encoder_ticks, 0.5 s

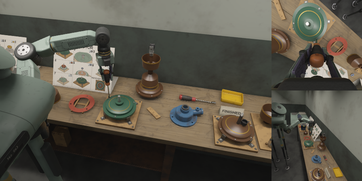R joints -34 114 77 100 64 98 -106, 663 -169 226, 0 0 -100, -57 82 0, 31. Torso joints 594. Base. Camera -224 -529 934, 74 16 -65, 22 -98 1
1659,3346,2919,3185,2776,3161,847,31,594,0,0,2048

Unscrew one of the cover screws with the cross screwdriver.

1653,3363,2937,3190,2761,3141,181,21,595,0,0,2048
